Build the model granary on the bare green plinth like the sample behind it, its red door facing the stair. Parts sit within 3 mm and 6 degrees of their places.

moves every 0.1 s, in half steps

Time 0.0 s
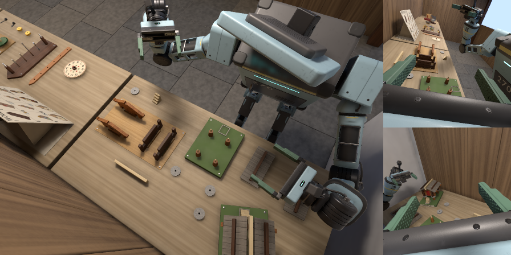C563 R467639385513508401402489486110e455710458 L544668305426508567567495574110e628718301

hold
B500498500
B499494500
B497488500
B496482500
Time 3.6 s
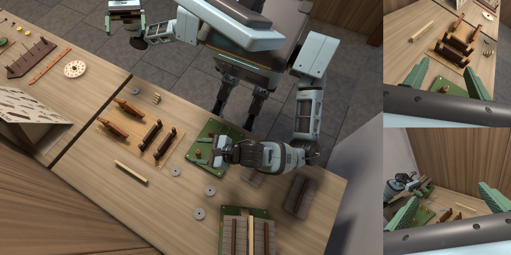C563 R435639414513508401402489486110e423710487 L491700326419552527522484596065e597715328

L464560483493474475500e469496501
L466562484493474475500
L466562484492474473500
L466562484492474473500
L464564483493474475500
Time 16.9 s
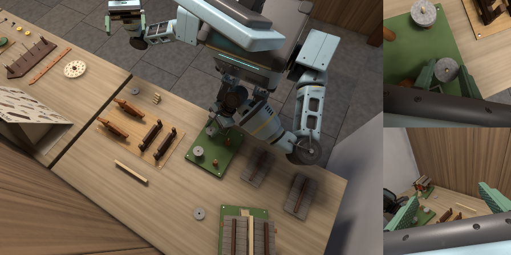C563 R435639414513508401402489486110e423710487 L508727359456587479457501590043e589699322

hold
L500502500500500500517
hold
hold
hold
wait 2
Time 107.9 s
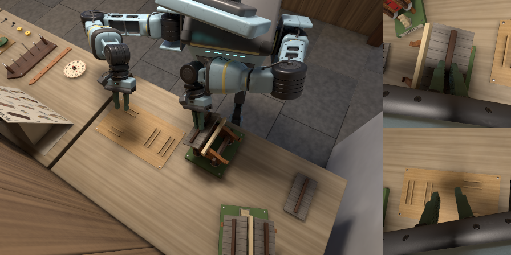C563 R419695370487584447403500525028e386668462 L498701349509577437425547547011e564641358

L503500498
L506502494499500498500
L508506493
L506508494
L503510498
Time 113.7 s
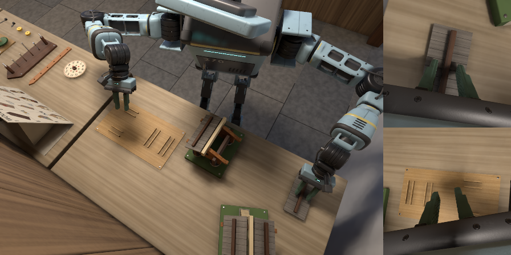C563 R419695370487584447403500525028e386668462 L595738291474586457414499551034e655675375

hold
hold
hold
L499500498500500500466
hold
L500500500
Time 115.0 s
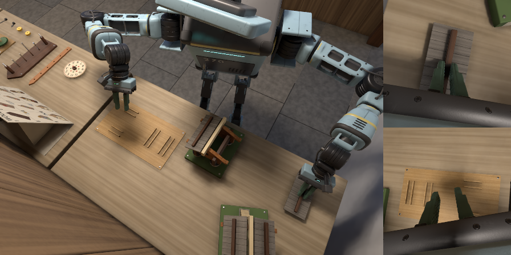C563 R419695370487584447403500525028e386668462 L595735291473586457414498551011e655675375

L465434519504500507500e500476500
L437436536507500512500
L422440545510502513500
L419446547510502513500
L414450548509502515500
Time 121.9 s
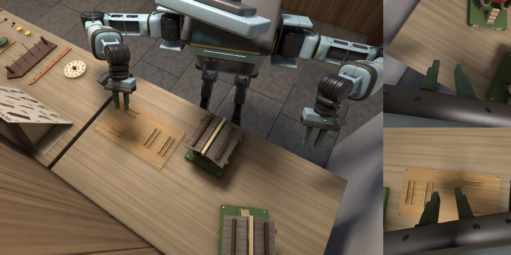C563 R419695370487584447403500525028e386668462 L593694326486584447403500525028e666666392

hold
hold
hold
hold
hold
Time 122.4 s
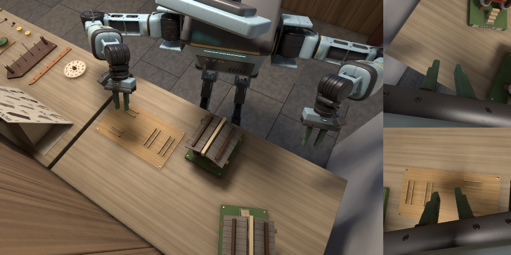C563 R419695370487584447403500525028e386668462 L593694326486584447403500525028e666666392

done
